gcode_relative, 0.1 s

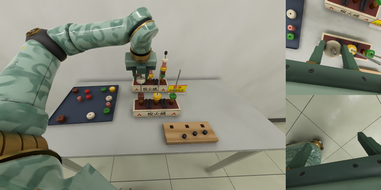R 368 -434 597, 0 0 -100, 0 -100 0, 110. L 512 241 1045, 33 21 -92, 54 -84 0, 40. Base. Head 30 42. Camera 183 42 1277, 64 37 -67, 50 -87 0

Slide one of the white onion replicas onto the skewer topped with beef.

T2 G91 G1 X-0.2 Y0.3 Z-18.3 A0.0 B0.0 C0.0 S36.5
